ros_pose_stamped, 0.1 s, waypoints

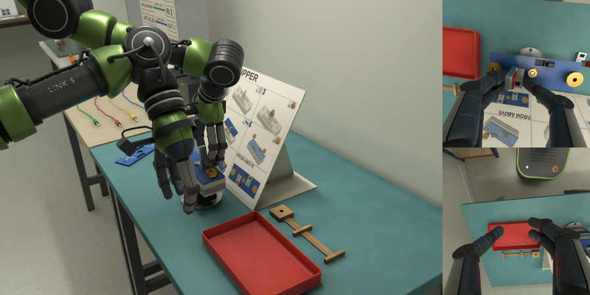R 408 -228 200, 0 1 -100, -15 99 1, 40, tips 0 -30 146, 12 28 147, -12 28 147. L 535 19 125, -13 -11 -98, -17 98 -9, 21, tips 0 19 145, 12 -19 147, -12 -19 147. Base. Camera 291 -821 584, 28 85 -45, 93 -35 -7
right_pose: {position: {x: 0.4080, y: -0.2284, z: 0.1997}, orientation: {x: 0.077, y: -0.997, z: -0.004, w: 0.001}}
right_gripper: {position: 0.0401}
right_thumb: {thumb_x: 0.0000, thumb_y: -0.0295, thumb_z: 0.1457}
right_index: {index_x: 0.0115, index_y: 0.0276, index_z: 0.1465}
right_middle: {middle_x: -0.0115, middle_y: 0.0278, middle_z: 0.1469}
left_pose: {position: {x: 0.5350, y: 0.0191, z: 0.1250}, orientation: {x: 0.081, y: -0.993, z: 0.051, w: 0.072}}
left_gripper: {position: 0.0212}
left_thumb: {thumb_x: 0.0000, thumb_y: 0.0194, thumb_z: 0.1447}
left_index: {index_x: 0.0115, index_y: -0.0190, index_z: 0.1469}
left_middle: {middle_x: -0.0115, middle_y: -0.0190, middle_z: 0.1468}
base: {forward: 0.0000, left: 0.0000, turn_left: 0.000}

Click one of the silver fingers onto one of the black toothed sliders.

right_pose: {position: {x: 0.4092, y: -0.2281, z: 0.1997}, orientation: {x: 0.080, y: -0.997, z: -0.003, w: 0.003}}
right_gripper: {position: 0.0398}
right_thumb: {thumb_x: 0.0000, thumb_y: -0.0296, thumb_z: 0.1457}
right_index: {index_x: 0.0115, index_y: 0.0277, index_z: 0.1465}
right_middle: {middle_x: -0.0115, middle_y: 0.0279, middle_z: 0.1468}
left_pose: {position: {x: 0.5349, y: 0.0192, z: 0.1704}, orientation: {x: 0.079, y: -0.993, z: 0.049, w: 0.067}}
left_gripper: {position: 0.0331}
left_thumb: {thumb_x: 0.0000, thumb_y: 0.0254, thumb_z: 0.1447}
left_index: {index_x: 0.0115, index_y: -0.0250, index_z: 0.1469}
left_middle: {middle_x: -0.0115, middle_y: -0.0249, middle_z: 0.1469}
base: {forward: 0.0001, left: 0.0000, turn_left: 0.000}
